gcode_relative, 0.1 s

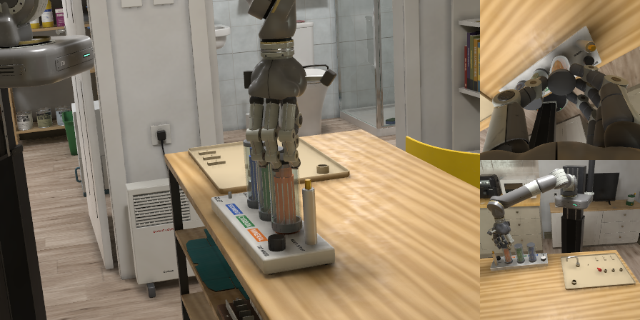R 678 -235 178, 0 -2 -100, -15 -99 2, 50, tips 0 -34 176, 30 26 176, 0 39 179, -30 25 176. Base. Camera 951 -1618 534, -24 94 -25, 97 23 -7

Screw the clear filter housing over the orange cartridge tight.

G91 G1 X0.6 Y0.1 Z-0.1 A-0.1 B0.0 C-10.5 S35.3
